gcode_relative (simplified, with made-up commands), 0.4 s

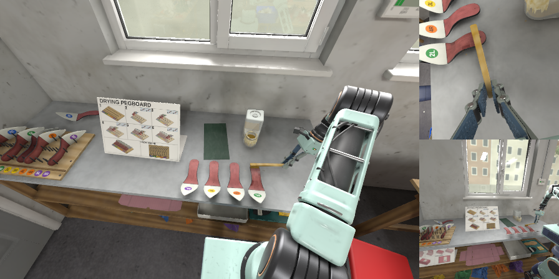R 501 -186 46, -22 43 -88, 97 4 -22, 13. Base. Head 6 49. Camera -2 143 762, 66 7 -75, 10 -99 0

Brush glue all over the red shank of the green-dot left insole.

G91 G1 X14.6 Y-0.8 Z-0.2 A-0.7 B-1.0 C-0.1 S9.3
